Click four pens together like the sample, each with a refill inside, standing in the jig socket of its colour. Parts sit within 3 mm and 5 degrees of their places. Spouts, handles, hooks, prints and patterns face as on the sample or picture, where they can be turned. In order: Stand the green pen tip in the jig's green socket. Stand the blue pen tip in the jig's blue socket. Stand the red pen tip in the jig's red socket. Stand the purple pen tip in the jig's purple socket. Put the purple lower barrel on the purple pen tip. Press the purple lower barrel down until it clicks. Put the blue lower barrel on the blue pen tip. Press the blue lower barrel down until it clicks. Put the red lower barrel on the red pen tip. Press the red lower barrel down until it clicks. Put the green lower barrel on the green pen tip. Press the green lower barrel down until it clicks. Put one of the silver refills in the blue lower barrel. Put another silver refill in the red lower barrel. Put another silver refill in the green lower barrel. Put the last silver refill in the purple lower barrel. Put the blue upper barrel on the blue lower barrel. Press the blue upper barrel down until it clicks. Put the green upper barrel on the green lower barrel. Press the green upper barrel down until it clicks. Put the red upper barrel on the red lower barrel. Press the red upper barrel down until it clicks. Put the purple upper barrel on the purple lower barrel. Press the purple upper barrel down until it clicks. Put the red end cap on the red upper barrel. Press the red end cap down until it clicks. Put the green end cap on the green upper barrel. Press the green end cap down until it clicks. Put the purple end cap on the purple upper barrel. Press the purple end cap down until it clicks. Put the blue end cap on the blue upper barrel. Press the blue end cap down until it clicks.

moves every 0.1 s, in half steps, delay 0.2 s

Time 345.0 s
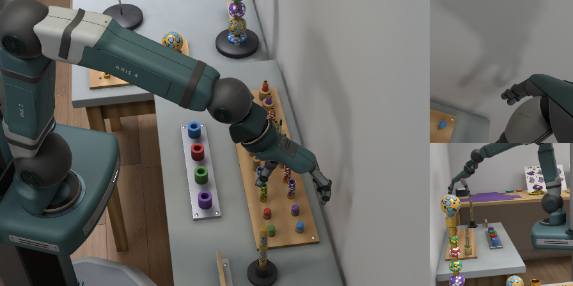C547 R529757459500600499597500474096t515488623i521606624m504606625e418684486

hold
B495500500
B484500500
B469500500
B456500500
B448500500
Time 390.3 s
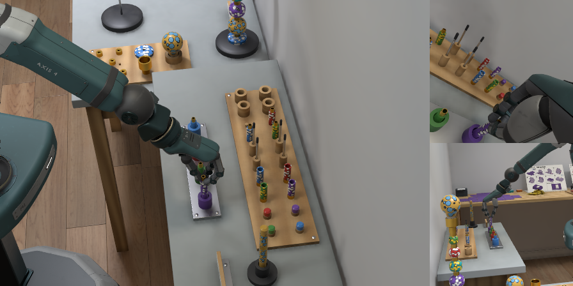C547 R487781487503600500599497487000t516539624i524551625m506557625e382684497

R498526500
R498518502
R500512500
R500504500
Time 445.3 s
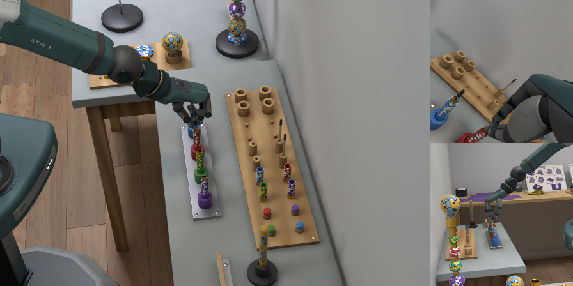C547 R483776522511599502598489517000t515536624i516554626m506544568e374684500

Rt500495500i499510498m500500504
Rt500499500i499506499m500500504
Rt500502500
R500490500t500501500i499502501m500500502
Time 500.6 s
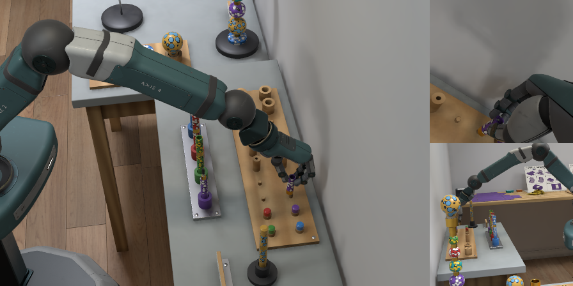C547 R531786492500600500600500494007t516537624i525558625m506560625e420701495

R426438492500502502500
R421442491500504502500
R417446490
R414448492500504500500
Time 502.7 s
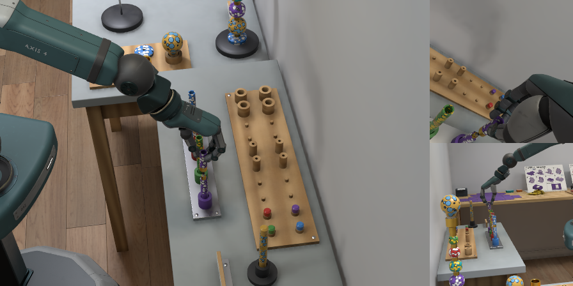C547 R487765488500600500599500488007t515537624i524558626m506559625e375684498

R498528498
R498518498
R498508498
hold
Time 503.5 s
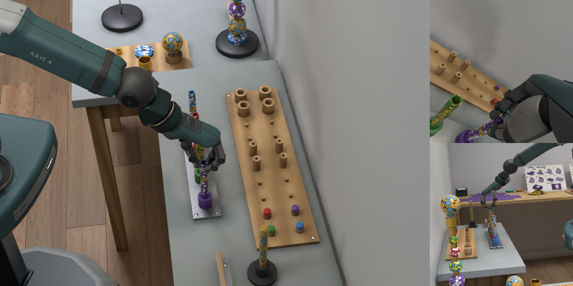C547 R487771488500600500599500488007t515537624i524557626m506559625e377684498

Rt500503499i500498499m500499499
Rt500499500i500501500m500501500
Rt500497500i500504500m500504500
Rt500497500
Ri500503500m500503500
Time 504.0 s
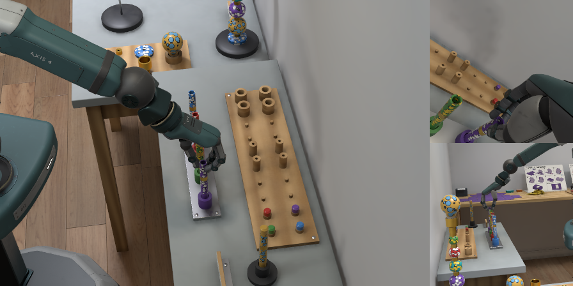C547 R487771488500600500599500488009t515535625i524558625m506560625e377684498

R500498500t500498500m500499500
R500486500500500498500
R498474500501500494500m501499500
R492474501499500490500
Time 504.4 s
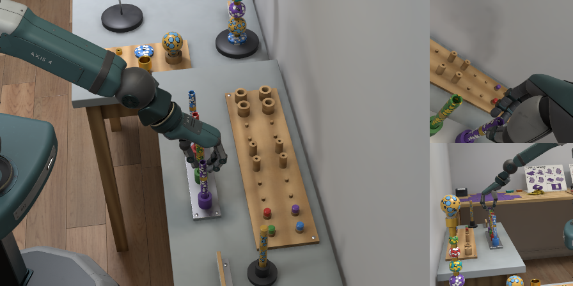C547 R487771488500600500599500488015t515533624i524562625m506563625e377684498

R486482500498500486500
R482494500498500486500
R482500502500500486500
R490502501499500492500
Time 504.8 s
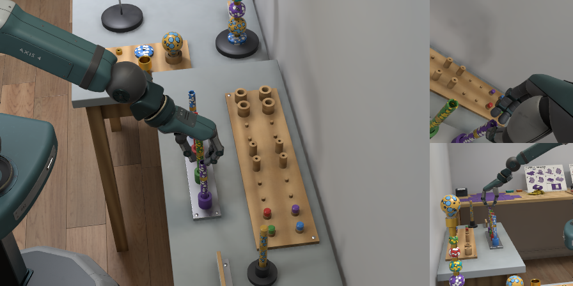C547 R485766488509600499599491488015t515532624i524562625m507562625e370684499

hold
hold
hold
R500504500
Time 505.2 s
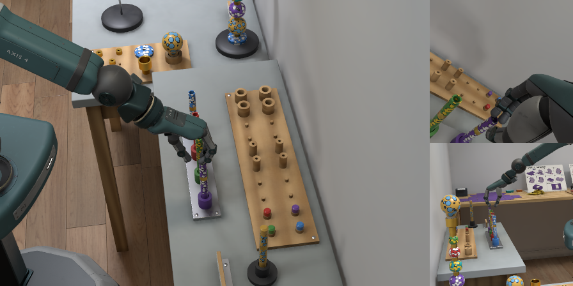C547 R484767488514599498598486488015t515532624i524562625m507562625e367684499

R500510500
R500514500
R500516500
R498524500
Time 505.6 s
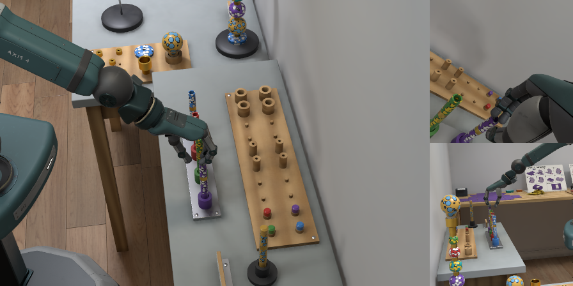C547 R484768488514599498598486488015t515532624i524562625m507562625e368683499

R498532500
R496536500
R496540498m500501502
hold
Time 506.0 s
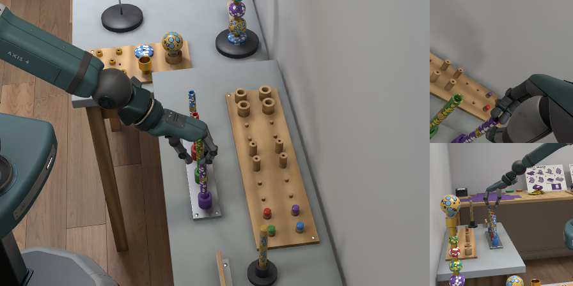C547 R484768488516599498598483488014t515532624i524561625m507561624e368683499

R496540498501500508500
Ri500502502m500502503
Ri500503502m500503503
hold
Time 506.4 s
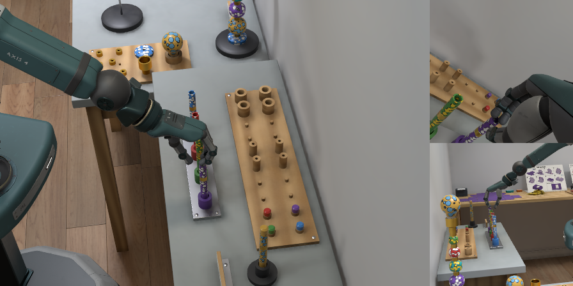C547 R484768488518598498598482488013t515532624i524560624m506560624e368683499

Rm500504503
Ri501503501
hold
Ri501503501
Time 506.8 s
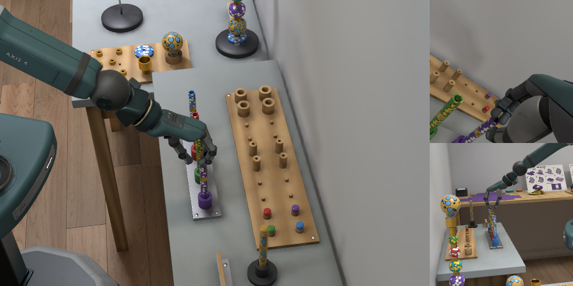C547 R484768488518598498598482488014t515532624i523561625m506561625e368683499

R498538500m500503503
R498528500
R498518500m500503503
R498510500
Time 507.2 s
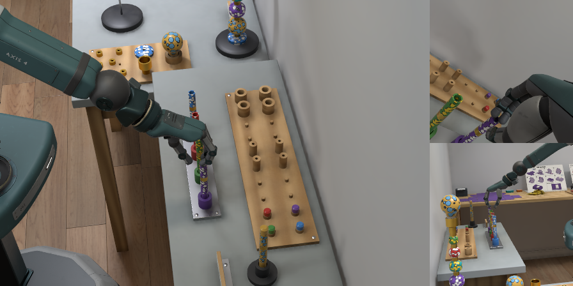C547 R484768488518598498598482488015t515532624i524562625m506562625e368684499

R500504500i501502501
R500502502
R500502502i500498500
R500500500i499498499m501502501
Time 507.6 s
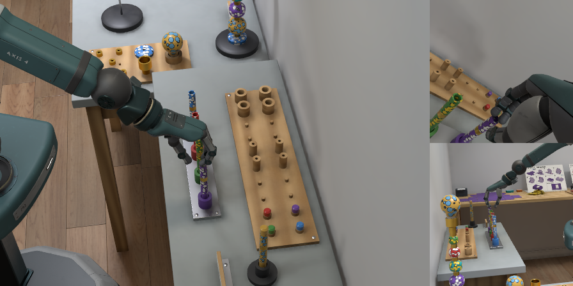C547 R484768488515599498598485488017t515532624i525564626m506563627e367684499

R500496500i499498499m501501500
R500492500
R502486500t500497500i500503500m500501499
R512480497502500504500i500503500m499501498
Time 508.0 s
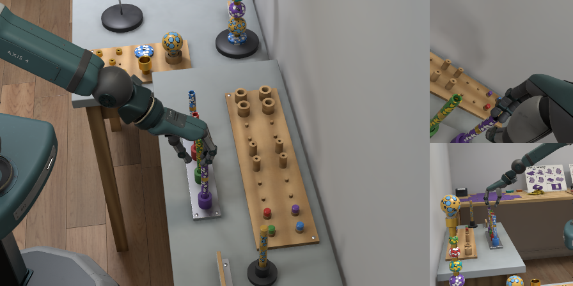C547 R484767488514599498598486488016t515532624i524562626m507565627e367684499

R527480493501500506500
R552494488501502506500m500500499
R573514482501502508500
R585532480501502508500
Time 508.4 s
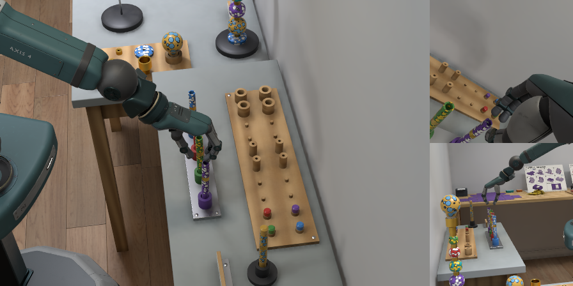C547 R488763487511599499599489487021t515529624i524565626m506565625e373684498

R583546479501502506500
R577556481502502504500
R573564480500502504500
R564572483499500506500
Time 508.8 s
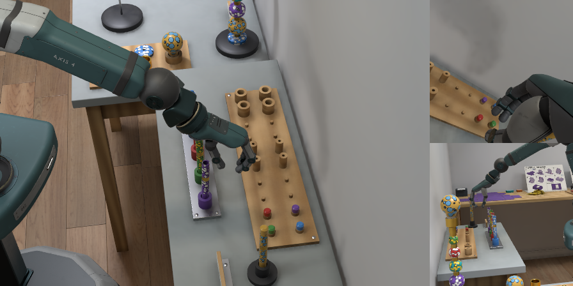C547 R505771483504600500599496485021t515529624i524565626m507565625e395688495

R552578486501500506500
R535582490
R521578494
R508558497
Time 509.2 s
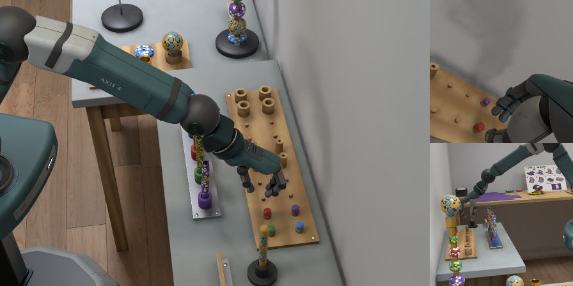C547 R518787480499600500599501485021t515529624i524565626m507565625e413696492

R500538498500500498500
R498522500
R500510500
hold
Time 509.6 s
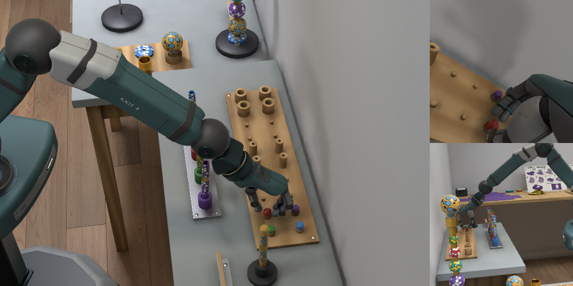C547 R520799479500600500599500485021t515529624i524565626m507565625e417699491

hold
Rt501501500i500498500m500499500
Rt501505500i500494500m500495500
hold
Rt500505500i500494500m500495500
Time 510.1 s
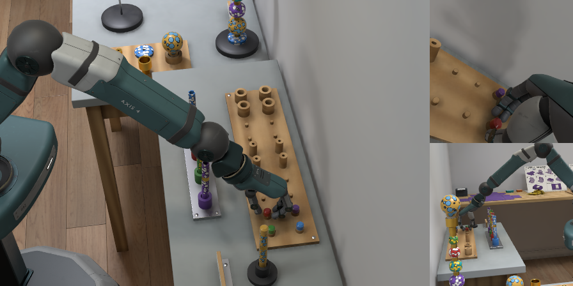C547 R520799479500600500599500485018t515530624i524563626m507564625e417699491

Rt500504500i500494500m500495500
Rt500499500i500494500m500495500
Rt500503499i500498499m500499499
Rt500508497i499498498m499498498
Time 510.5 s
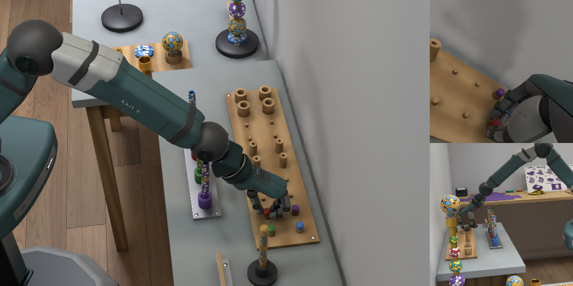C547 R520799479500600500599500485010t515533625i524557626m507559626e417699491

Rt501513496i499497498m499496497
R498494500t501513496i499495498m499495498
R500482500t501511497m500494498
R493464507
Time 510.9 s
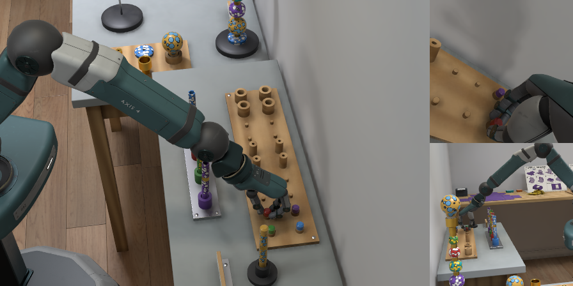C547 R520799479500600500599500485007t515536624i524557625m506559625e417699491

R481448522500496500500
R465438538500494500500
R456434551500492500500
R449436559500490502500
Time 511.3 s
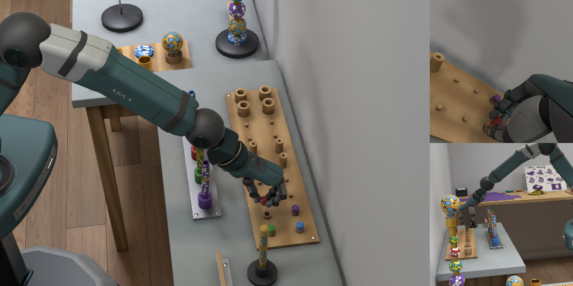C547 R516788484500600500599500487007t515536624i524557625m507559625e409694493

R447442562500488502500
R446444566500486500500
R444446568500486500500
R442450570500486502500
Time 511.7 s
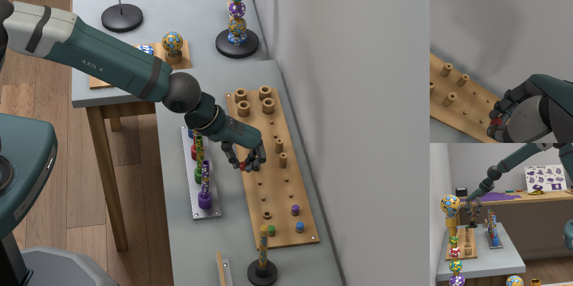C547 R504775497501600500600499496007t515536624i524557625m507559625e394687498

R441454572502486502500
R441458572502484502500
R441462574500482502500
R448478565500484500500
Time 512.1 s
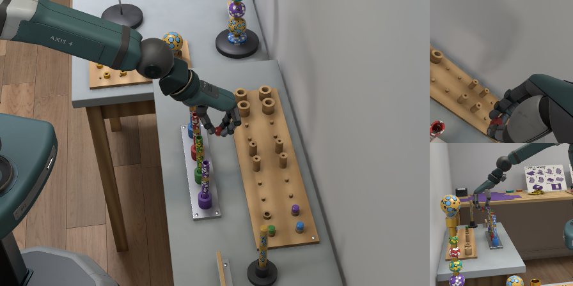C547 R491765511500600500600500507007t515536624i524557625m507559625e379684499

R460498552502488500500
R476510533502492502500
R490512517
R497510506
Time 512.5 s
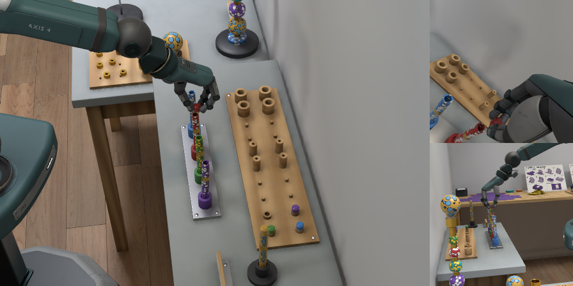C547 R483763521500600500599500517007t515536624i524557625m507559625e372684499

R500506502
hold
hold
R500502500
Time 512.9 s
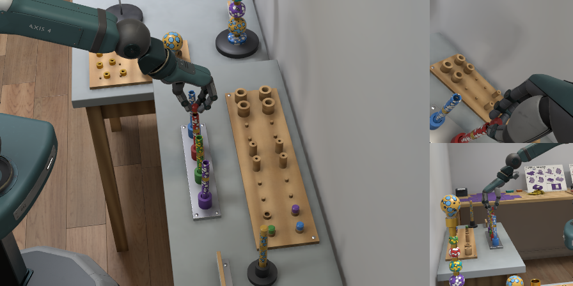C547 R482764522500600500599500517007t515536624i524557625m507559625e372684499

R500504500
R500508500
R500510498
R500512498
R500512500
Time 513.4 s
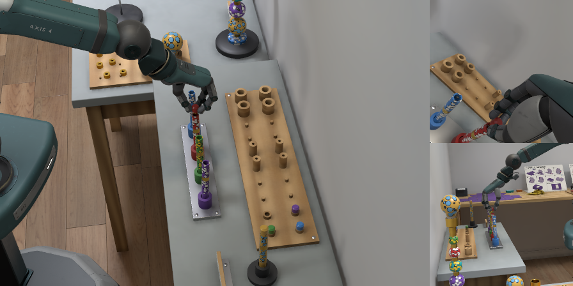C547 R482766522500600500599500517007t515536624i524557625m507559625e373684499

R498510502
hold
hold
hold
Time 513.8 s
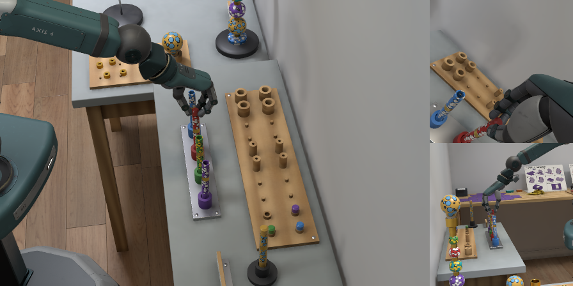C547 R482768522500600500599500517007t515536624i524557625m507559625e373684500

Rt501509497i498495498
Rt501504499i499498499m500497499
Rt500499500i500501500m500501500
Rt500498500i501503500m500503500
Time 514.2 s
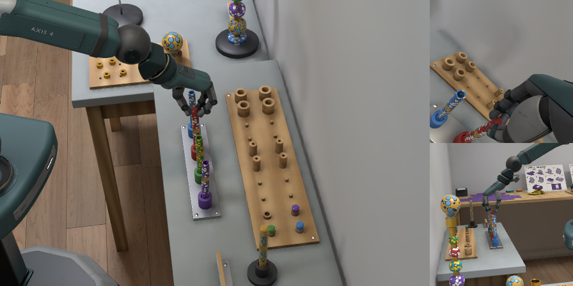C547 R482768522500600500599500517007t515536624i524556625m507559625e373684500

Rt500498500m500503500
Ri500502500
Rt500499500
R500494500i500502500
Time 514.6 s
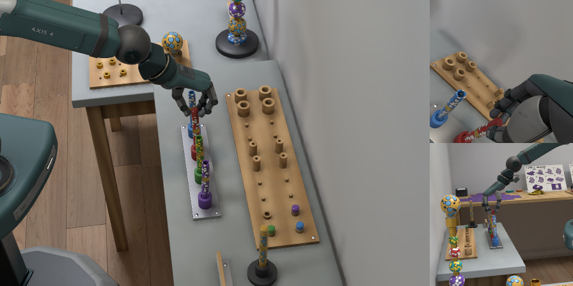C547 R482768522500600500599500517012t515533624i525559625m507562625e373684500

R502486498i500502500
R502484498t500499500
R500486498i499501500
R500490500
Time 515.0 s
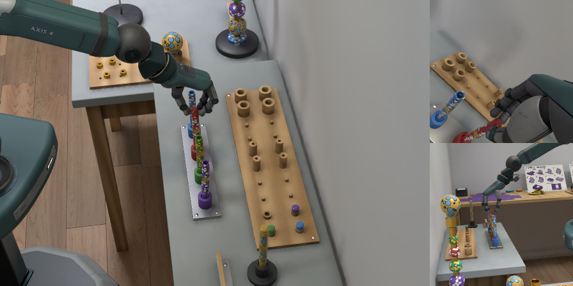C547 R482766522500600500599500517014t515533624i525561625m507562625e373684499

hold
hold
Rt500504500i500496500m500495500
hold
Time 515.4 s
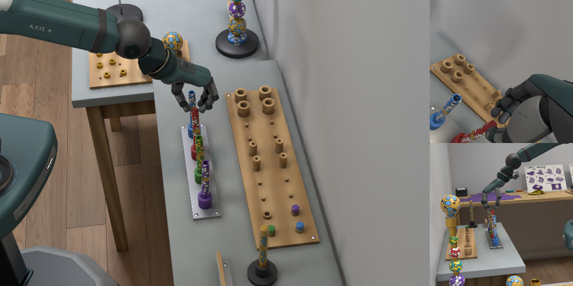C547 R482765522500600500599500517015t515532624i524562625m507562625e372684499

Rt500504500i500496500m500494500
Rt500504500i500495500m500494500
Rt500504500m500494500
Rt499500500i500495500m500499499
